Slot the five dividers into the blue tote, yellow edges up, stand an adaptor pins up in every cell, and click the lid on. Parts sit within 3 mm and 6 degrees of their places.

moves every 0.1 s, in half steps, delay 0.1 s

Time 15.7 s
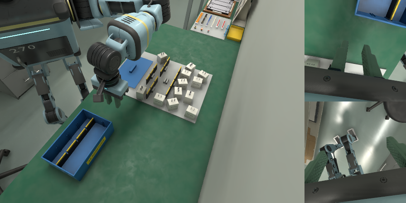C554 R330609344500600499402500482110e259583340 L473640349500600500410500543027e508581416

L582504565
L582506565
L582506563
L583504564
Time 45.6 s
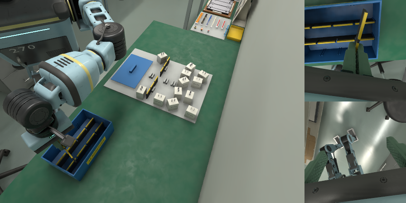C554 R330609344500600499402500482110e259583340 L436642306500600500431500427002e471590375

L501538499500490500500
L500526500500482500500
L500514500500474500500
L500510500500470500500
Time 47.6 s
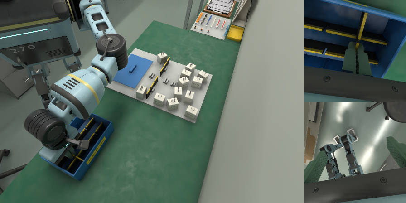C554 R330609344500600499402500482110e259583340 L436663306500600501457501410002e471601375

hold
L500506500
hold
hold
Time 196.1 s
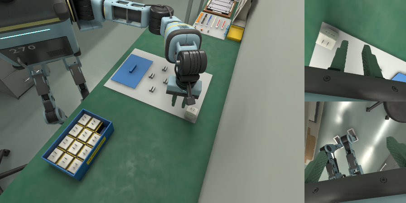C554 R330609344500600499402500482110e259583340 L534643351500600500402500522027e513597425

L569504526500534500500
L552504520499526499500
L535502513500518497500
L518500507
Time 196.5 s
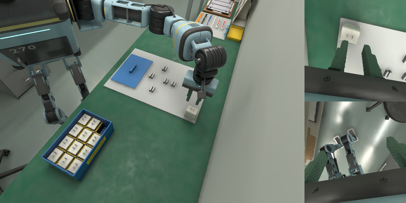C554 R330609344500600499402500482110e259583340 L548643357500600500411500545027e513597425

L504500502
L500500500500500500500
hold
hold
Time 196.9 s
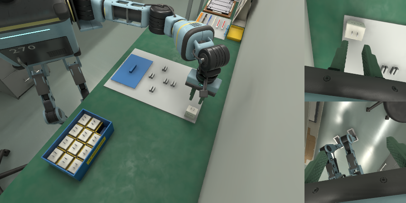C554 R330609344500600499402500482110e259583340 L551643358500600500412500548027e513597425

L499516496
L497534491
L497546491
L497550491
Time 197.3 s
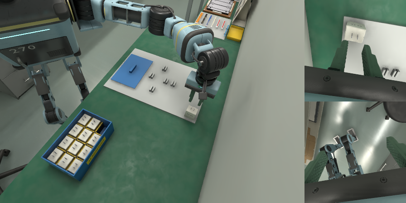C554 R330609344500600499402500482110e259583340 L550647357500600501412500548027e513599424

L499544496
L499532499
L500516500
hold
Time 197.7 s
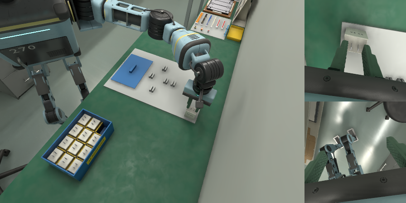C554 R330609344500600499402500482110e259583340 L550656356500600501412500548027e513602424

hold
L500500500500500500473
hold
hold
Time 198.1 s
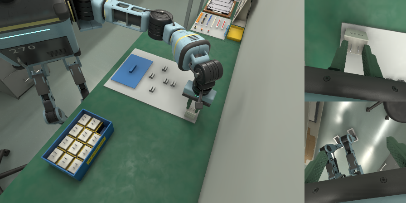C554 R330609344500600499402500482110e259583340 L550657356500600500412500548021e513603424

hold
hold
hold
L500478500
L500454500
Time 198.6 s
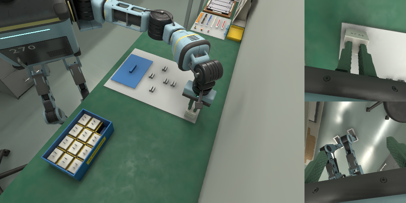C554 R330609344500600499402500482110e259583340 L550657356500600501412500548013e513603424

L500428500e499466499
L496412501500498500500e499456499
L480410497500490500500
L461426491500482500500
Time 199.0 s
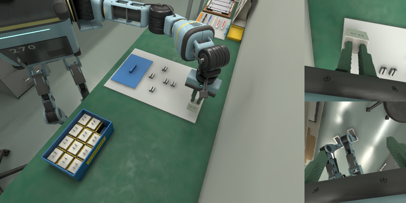C554 R330609344500600499402500482110e259583340 L550640356501600500412500547013e513596423

L447452485500472500500
L437480483501466501500
L433496482501464501500
L430502482500464500500
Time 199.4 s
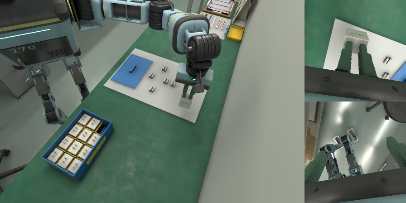C554 R330609344500600499402500482110e259583340 L537631353501600500404500526013e513592424

L430504482500464500500
L431504483501464501500
L431504483500464503500
L431504480499464501500
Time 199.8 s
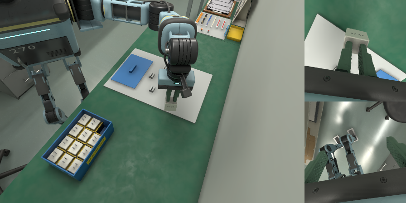C554 R330609344500600499402500482110e259583340 L522632349501600501400501500013e513593424

L431504480500464500500
L430504482500464500500
L431504483500464500500
L433504482500464500500e491496476
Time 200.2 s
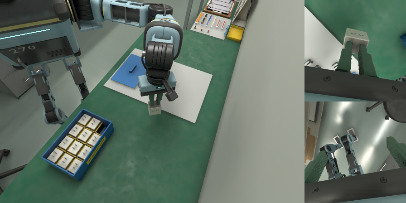C554 R330609344500600499402500482110e259583340 L507633345501600500404501473013e512594420

L433506482501464501500e489492474
L433504482500464500500e488498473
L430504482500464500500e486500471
L430504482499464501500
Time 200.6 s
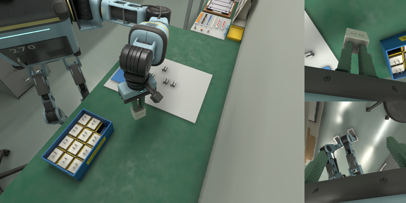C554 R330609344500600499402500482110e259583340 L492634341501600500415501448013e509594415

L430506482499464501500
L431504480501464501500
L433504482501464501500
L433504482500464500500
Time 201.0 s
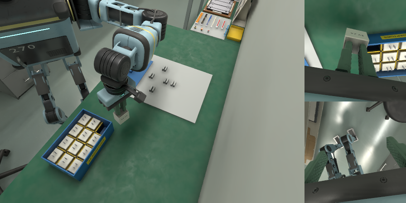C554 R330609344500600499402500482110e259582340 L477635336500600501432501427013e506594408

L435504484500464500500
L441504485500468500500
L452504488500476500500
L468502489500484500500
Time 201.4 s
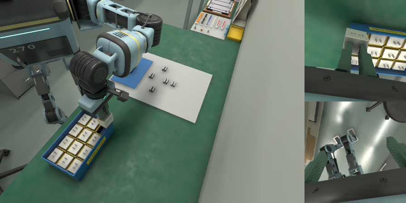C554 R330609344500600499402500482110e259582340 L463636333500600500452501412013e501594400

L485500495500492500500
hold
hold
hold
L500516500497498500500
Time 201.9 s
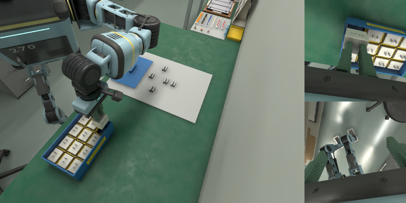C554 R330609344500600499402500482110e259582340 L460636332500600501457501410013e499594397

L499534499
L500546500
L500550500499500501500
L500548500
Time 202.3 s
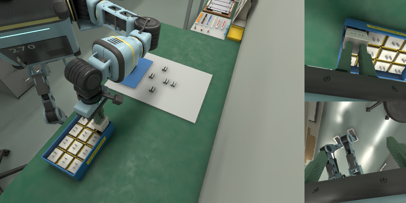C554 R330609344500600499402500482110e259582340 L460643332501600499458500409013e499597398

L500546500
L500544500
L500540500
L500528500
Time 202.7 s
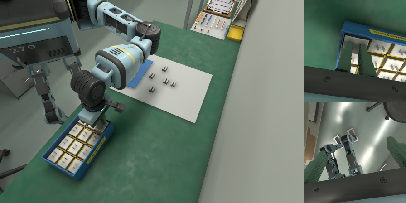C554 R330609344500600499402500482110e259582340 L460653332500600499458499409013e500603399

L500518500
L500508500
L500504500
hold
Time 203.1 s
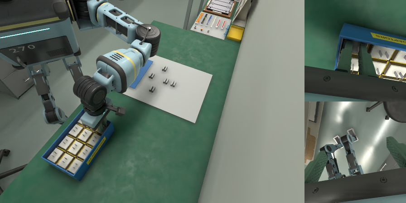C554 R330609344500600499402500482110e259582340 L460657332500600499458499409013e500605399

hold
L500502500500500500510
L500502500500500500507
hold
hold
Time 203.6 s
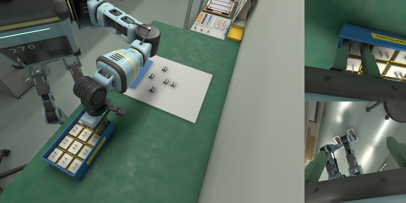C554 R330609344500600499402500482110e259582340 L460658332500600499458499409021e500605399

hold
hold
L500480500e501482499
L500460500
L500440500
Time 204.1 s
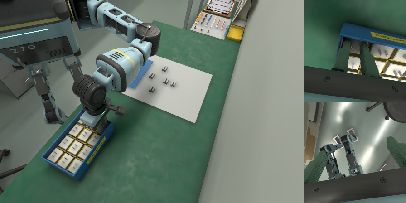C554 R330609344500600499402500482110e259583340 L460655332500600499458499409020e500604399

L500430500
L500440500
L500458500
L500480500
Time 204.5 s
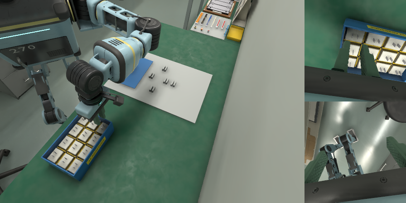C554 R330609344500600499402500482110e259583340 L460642332500600499458499409020e500597398

hold
hold
hold
B497498500
B488491500
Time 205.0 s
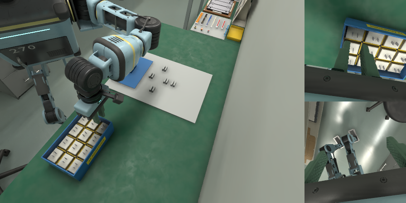C554 R330609344500600499402500482110e259583340 L460640332500600499458499409020e500596398

B477483500
B470477499
B470477499
B477482499
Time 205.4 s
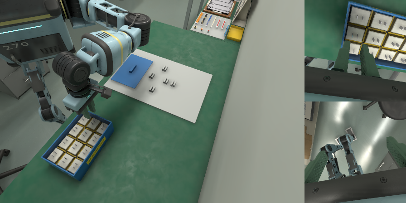C554 R318609350500600499402500482110e250583345 L449640338500600499458499409020e490596403

B489492500
hold
hold
hold
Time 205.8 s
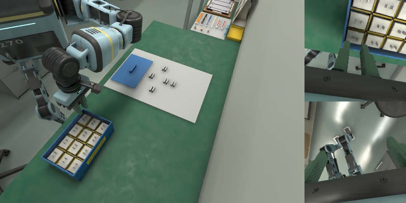C554 R314609353500600499402500482110e242583349 L444640340500600499458499409020e483596407

hold
hold
L500500500
hold
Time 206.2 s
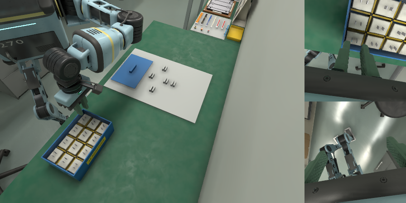C554 R314609353500600499402500482110e243583348 L444640340500600499458499409020e484596406

hold
L505500514500508500510
L515500530500516500500
L523502547500526500500
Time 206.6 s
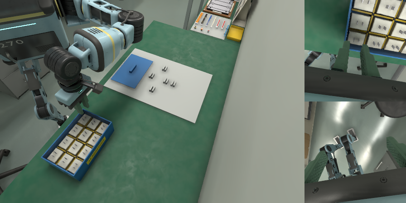C554 R314609353500600499402500482110e243583348 L445640342500600499454499411029e484596407

L527502557500534500500
L530502563501536499500
L530502566501538499500
L531502567500538500500
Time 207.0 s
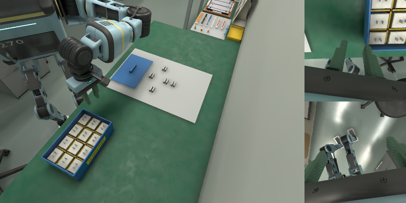C554 R314609353500600499402500482110e243583348 L451641355500600499433499425030e491597418

L531502567500538500500
L531502567501538499500
L531502567501538499500
L531502567503538500500
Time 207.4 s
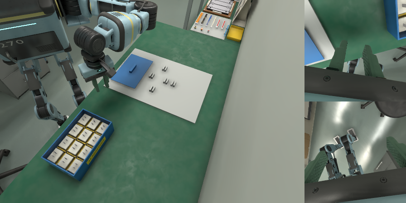C554 R314609353500600499402500482110e243583348 L457641369500600499415500448030e497598433

L531502567503538500500
L531502567500538500500
L531502567500538500500
L531502567501538499500
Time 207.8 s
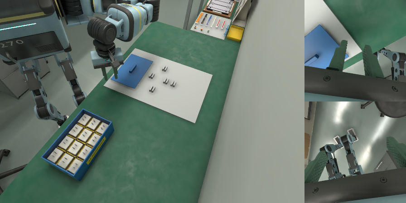C554 R314609353500600499402500482110e243583348 L464641384500600499403500474030e501599449

L530500566501538499500
L530500566503538500500
L531502567503538500500
L530502566500538500500
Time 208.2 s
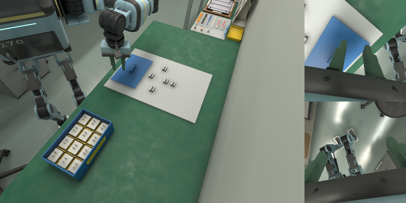C554 R314609353500600499402500482110e243583348 L471642399500600500400500503030e500599467

L530502566500538500500
L531502564500536500500
L529502559503534500500
L522502546503528500500
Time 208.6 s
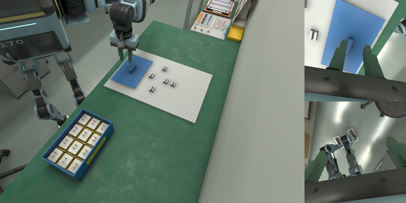C554 R314609353500600499402500482110e243583348 L478642413500600500405500530030e496598485

L514500531500518500500
L507500516500510500500
L503500506
hold
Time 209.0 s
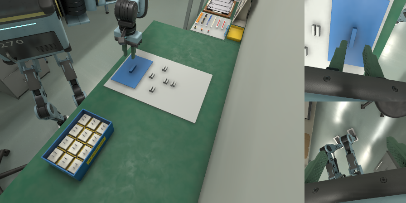C554 R314609353500600499402500482110e243583348 L480642419500600500409500542030e492597494

hold
L501518504
L504540510
L508564517500498500500e490506524
L509578521e487506524
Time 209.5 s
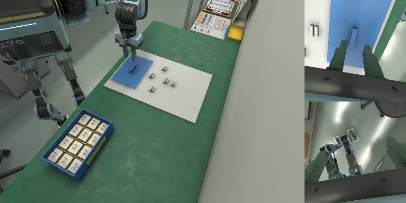C554 R314609353500600499402500482110e243583348 L481646420500600501409500542030e492596496

L508576517e490502518
L504564510e497502506
L501550504
L501534501
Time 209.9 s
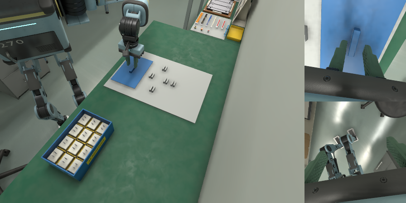C554 R314609353500600499402500482110e243583348 L482662423500600501409499541030e490597499

L500518500
L500506500
hold
hold
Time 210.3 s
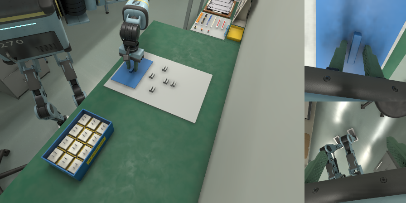C554 R314609353500600499402500482110e243583348 L482667423500600501409500541030e490598499

L500498500500500500470
hold
hold
hold
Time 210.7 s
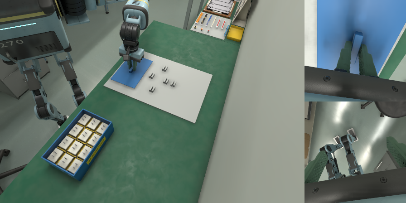C554 R314609353500600499402500482110e243583348 L482667424500600501409500541014e490598499

hold
hold
L500480500
L500456500
L500430500
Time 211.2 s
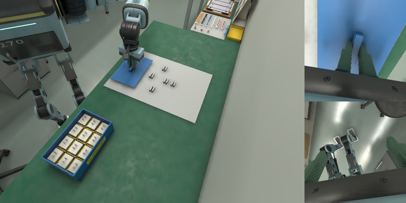C554 R314609353500600499402500482110e243583348 L482664424500600501409500541013e490597499

L497412497
L488412479
L475428454
L465454429
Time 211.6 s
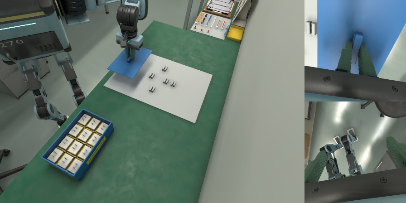C554 R314609353500600499402500482110e243583348 L481646420500600500409500541013e490597498

L458480413
L454496406
L452502404
L451504406e516502382
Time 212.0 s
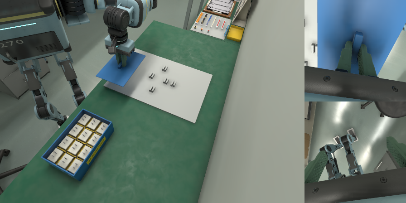C554 R314609353500600499402500482110e243583348 L471642402500600501409500541013e499598475

L452506407
L452504407497502500500
L452506407
L452506407
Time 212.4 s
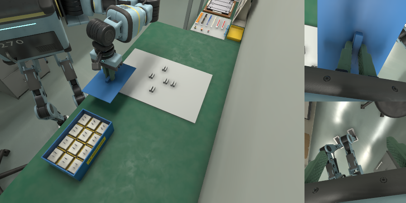C554 R314609353500600499402500482110e243583348 L461643381500600501409500542013e501599449

L451506406
L452504407e465496397
L454504406e461494404
L454504406e455498410
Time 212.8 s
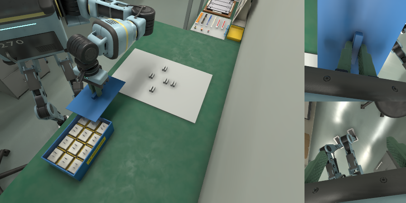C554 R314609353500600499402500482110e243583348 L450645361500600501409500542013e495600426

L452506407500502500500e448500411
L452506407
L452504407
L456504411
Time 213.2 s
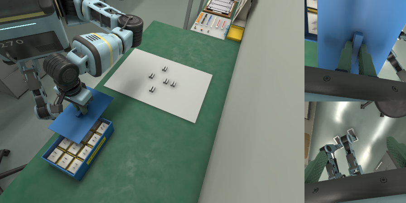C554 R314609353500600499402499482110e243583348 L440646340500600501410500543013e483600406

L459504417
L469502436
L480502456
L492500477
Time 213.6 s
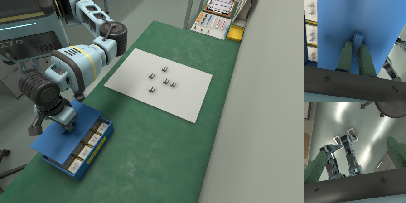C554 R314609353500600499402500482110e243583348 L432647325500600501410500543013e470600392

hold
hold
hold
L519502493
